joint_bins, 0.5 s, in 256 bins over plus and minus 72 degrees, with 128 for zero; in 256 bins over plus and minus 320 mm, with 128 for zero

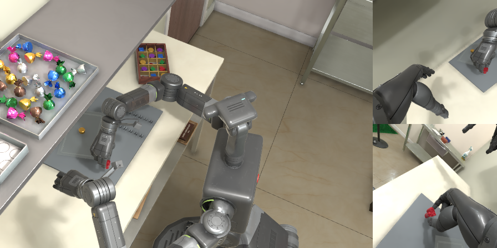R joints 90 27 -72 91 100 -70 -25, 493 6 84, 0 2 -100, 6 100 3, 13, tips 15 27 124, 16 65 126, 7 44 69, -10 41 61, -21 40 55. L joints 98 58 -49 105 87 -88 30, 495 240 267, 6 -18 -98, -94 33 -11, 96, tips 15 12 123, 21 -106 124, 4 -106 125, -13 -107 122, -28 -104 102. Torso joints 209. Base. Camera 157 868 1495, 5 -63 -77, -96 -24 13

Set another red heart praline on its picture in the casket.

130 154 128 149 117 134 159 0 128 128 128 128 128 128 128 128 128 128 128 128 128 128 128 128 128 128 128 128 128 128 255 128 128 128 128 128 128 128 128 128 128 128 128 128 128 128 128 128 128 128
